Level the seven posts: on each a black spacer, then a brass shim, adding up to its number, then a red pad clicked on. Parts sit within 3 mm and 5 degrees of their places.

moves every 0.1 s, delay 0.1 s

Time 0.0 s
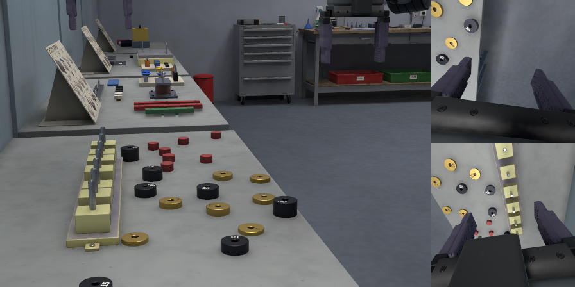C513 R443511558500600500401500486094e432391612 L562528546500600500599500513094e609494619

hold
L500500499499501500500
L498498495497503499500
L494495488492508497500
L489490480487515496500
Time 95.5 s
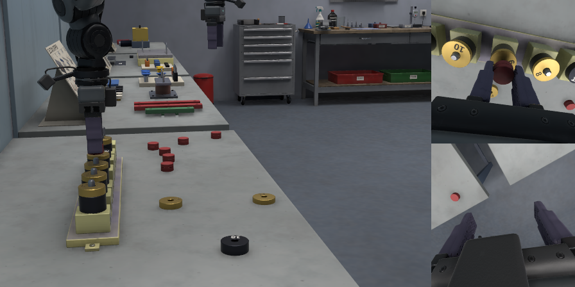C513 R498537773500600500519500598094e553416765 L437572557500600500486500599031e476465507

L500511500
L500510501
L500510501
L500510500
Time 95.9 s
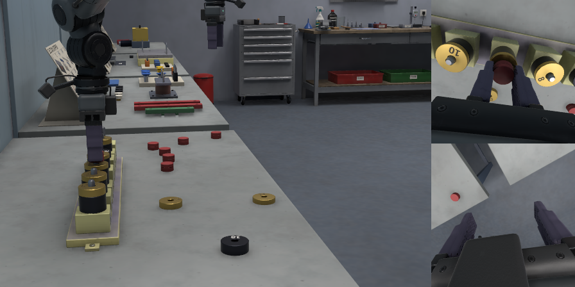C513 R498537773500600500519500598094e553416765 L437576557500600500486500599031e475467508

L500508500
hold
L500502500e498498501
L500497500
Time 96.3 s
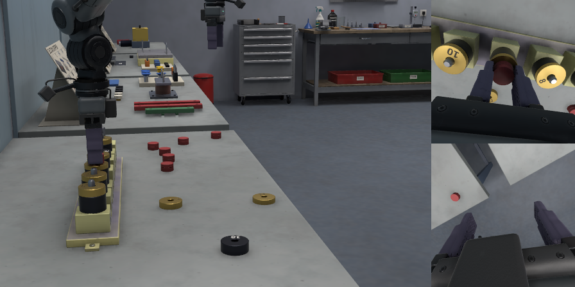C513 R498537773500600500519500598094e553416765 L437577557500600500486500599031e475467508

L500496500
hold
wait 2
L500496500500500500531
hold
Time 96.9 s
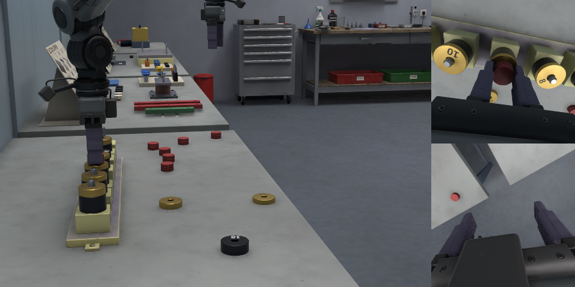C513 R498537773500600500519500598094e553416765 L437577557500600500486500599031e475467508

hold
hold
hold
hold
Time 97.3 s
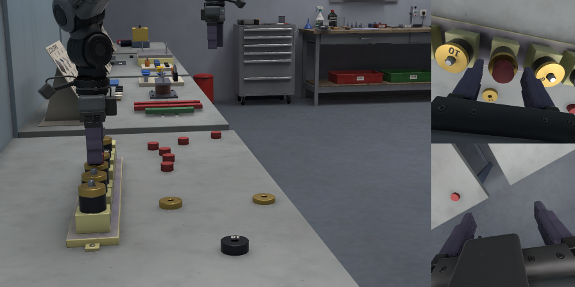C513 R498537773500600500519500598094e553416765 L437576557500600500486500599062e475466508

L506500500
L516499501
L529504502
L539515502
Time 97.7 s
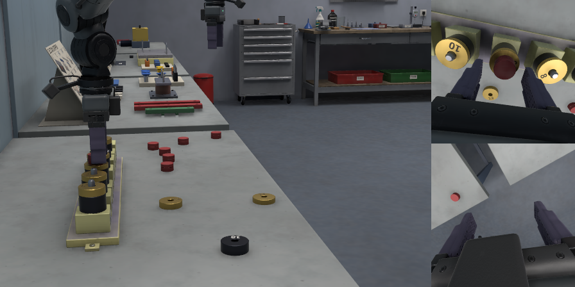C513 R498537773500600500519500598094e553416765 L442576558500600500486500599062e477467506

L544522502
L545524503
L543524502
L541524502
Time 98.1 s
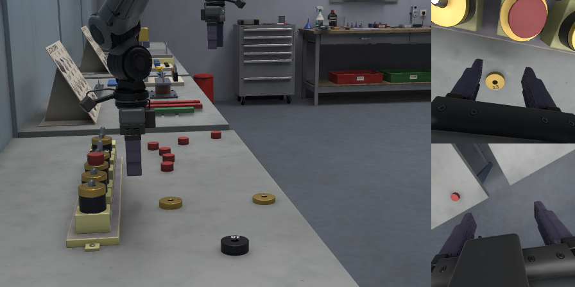C513 R498537773500600500519500598094e553416765 L461585558500600500486500599062e483471503

L533521502e505509500
L522519502
L511513501
hold
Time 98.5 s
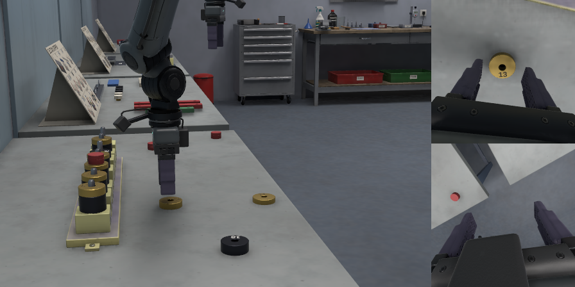C513 R498537773500600500519500598094e553416765 L473594559500600500486500599062e484475503

hold
hold
hold
L500511500
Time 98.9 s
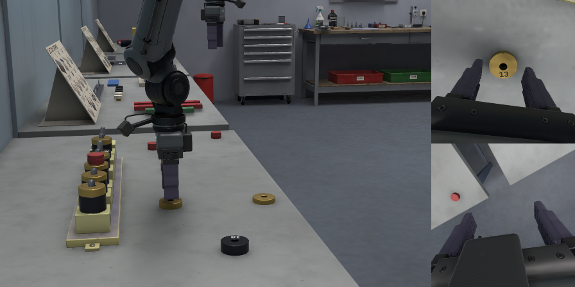C513 R498537773500600500519500598094e553416765 L474595559500600500486500599062e484475503

L500521500500500500460
L500516501500500500460
L500506500500500500460
hold
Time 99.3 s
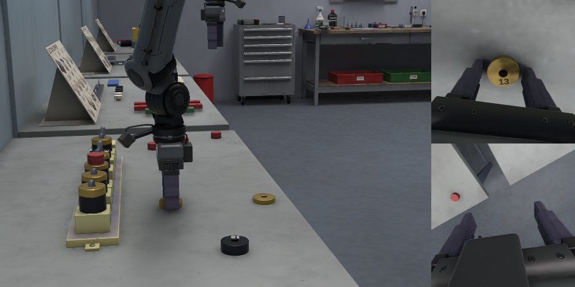C513 R498537773500600500519500598094e553416765 L474601559500600500486500599054e484479505

L500501500500500500460
L500501501500500500490
L500501501500500500490
L500501501500500500490
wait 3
L498488506
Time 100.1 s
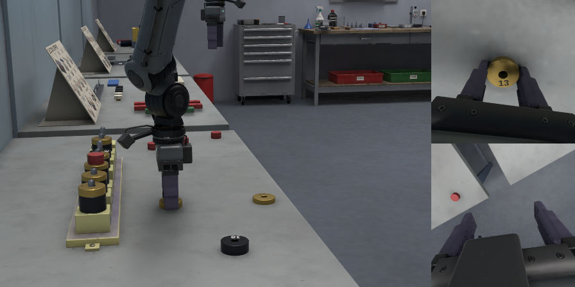C513 R498537773500600500519500598094e553416765 L474601559500600500486500599046e484479505

L494475512
L484468519
L477466526
L471467530
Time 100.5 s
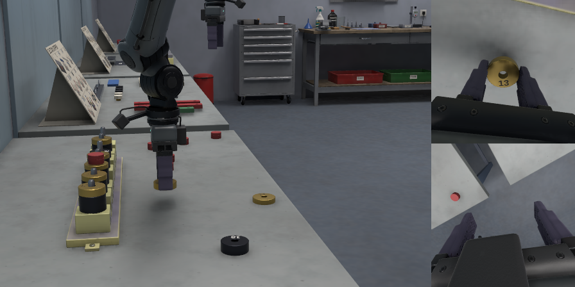C513 R498537773500600500519500598094e553416765 L468588567500600500486500599046e480475507

L468471531e474493523
L465475531e474493525
L464477531e475494528
L463479531
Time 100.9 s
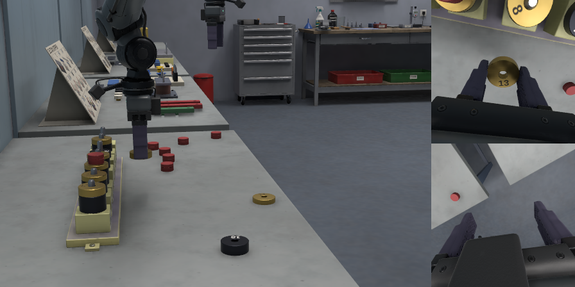C513 R498537773500600500519500598094e553416765 L453577581500600500486500599046e469472518

L461482530
L461486529
L464491526
L473498520
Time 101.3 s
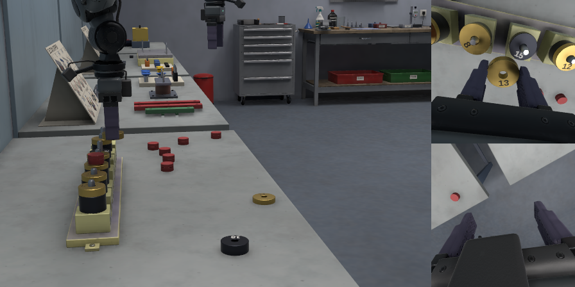C513 R498537773500600500519500598094e553416765 L436571594501600500486500599046e460471532

L482504512500500501500
L491504505
hold
hold
